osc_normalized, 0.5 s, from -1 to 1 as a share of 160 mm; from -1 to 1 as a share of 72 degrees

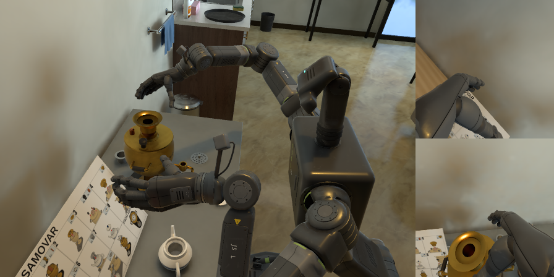R 587 -202 372, 20 65 -74, 94 -34 -3, 96, tips 15 -23 117, 21 117 117, 4 118 119, -12 118 115, -28 114 95. L 491 242 465, 73 -64 -24, -66 -75 -1, 96, tips 15 12 123, 21 -106 124, 4 -106 125, -13 -107 122, -28 -104 102. Base. Camera 317 711 921, 6 -80 -60, -99 -12 6

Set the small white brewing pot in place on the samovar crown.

[-0.007, 0.003, 0.076, 0.000, 0.000, 0.000, -0.99, 0.000, 0.000, 0.000, 0.000, 0.000, 0.000, 0.000, 0.000, 0.000, 0.000, 0.000, 0.000, 0.000, 0.000, 0.000, -0.010, 0.003, 0.074, 0.000, -0.003, 0.000, -1.00, 0.000, 0.000, 0.000, 0.000, 0.000, 0.000, 0.000, 0.000, 0.000, 0.000, 0.000, 0.000, 0.000, 0.000, 0.000, 0.000, 0.000, 0.000]
